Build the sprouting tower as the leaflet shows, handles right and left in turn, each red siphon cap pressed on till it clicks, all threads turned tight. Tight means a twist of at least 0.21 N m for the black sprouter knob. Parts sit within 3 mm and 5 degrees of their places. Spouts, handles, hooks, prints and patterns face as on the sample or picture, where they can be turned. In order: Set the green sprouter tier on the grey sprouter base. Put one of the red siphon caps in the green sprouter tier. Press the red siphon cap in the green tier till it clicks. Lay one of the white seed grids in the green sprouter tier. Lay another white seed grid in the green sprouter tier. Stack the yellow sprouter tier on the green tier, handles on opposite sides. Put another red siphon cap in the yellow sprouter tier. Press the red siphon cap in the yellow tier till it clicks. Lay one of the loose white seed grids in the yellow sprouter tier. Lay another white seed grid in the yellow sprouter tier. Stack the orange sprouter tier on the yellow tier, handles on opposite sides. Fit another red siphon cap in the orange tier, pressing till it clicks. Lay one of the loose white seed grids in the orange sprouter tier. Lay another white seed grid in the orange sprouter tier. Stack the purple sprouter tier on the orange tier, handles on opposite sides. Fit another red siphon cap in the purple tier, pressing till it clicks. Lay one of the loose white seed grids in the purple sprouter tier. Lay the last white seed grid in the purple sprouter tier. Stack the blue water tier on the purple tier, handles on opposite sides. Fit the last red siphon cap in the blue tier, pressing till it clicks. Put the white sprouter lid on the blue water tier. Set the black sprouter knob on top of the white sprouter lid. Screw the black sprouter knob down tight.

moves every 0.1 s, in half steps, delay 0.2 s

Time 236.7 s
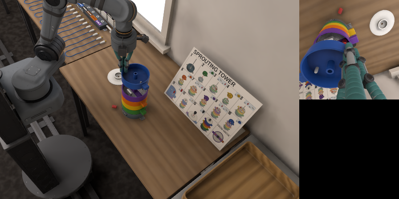C552 R488707447499600500416499554006e431624457

R500514500
R500516500
R500516500
R500516500
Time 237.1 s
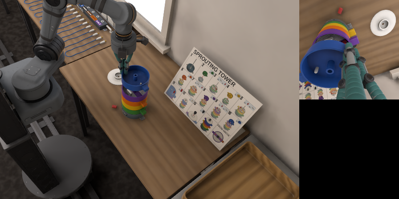C552 R488710447500600500416500554006e431625457

R500514500
hold
R500502500
hold
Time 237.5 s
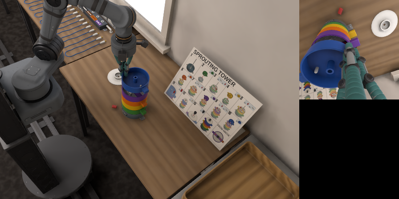C552 R488713447500600500416500554006e431625457

hold
R500516500
R500534500
R500536500
R500526500
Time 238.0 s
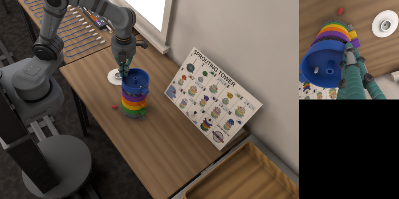C552 R488716447500600500416500554006e432625457

R500516500
R500510500
hold
hold
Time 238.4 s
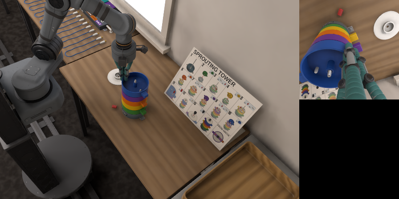C552 R488721447500600500416500554006e433626457

hold
R500500500500500500514
hold
hold
hold
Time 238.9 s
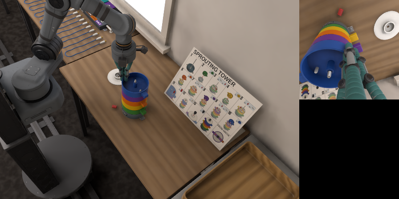C552 R488722447500600500416500554007e433626457

hold
R500492500
R500484500
R500472500
